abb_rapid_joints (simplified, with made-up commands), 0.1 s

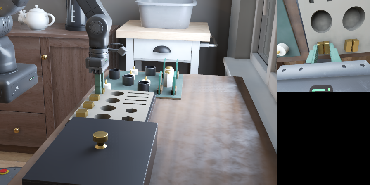R joints -2 45 103 0 32 2, 480 -51 56, 0 0 -100, 1 -100 0, 29. Torso joints 435. Base. Camera 800 -1253 464, -14 94 -32, 99 15 1
MoveAbsJ [-2.0,44.7,103.0,-0.1,32.1,1.6], v10, fine, tool0;
g_MoveTo 29.5;
Set_torso [434.9];
Set_base [0.0,0.0,0.0];

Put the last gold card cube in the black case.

g_MoveTo 44.5;
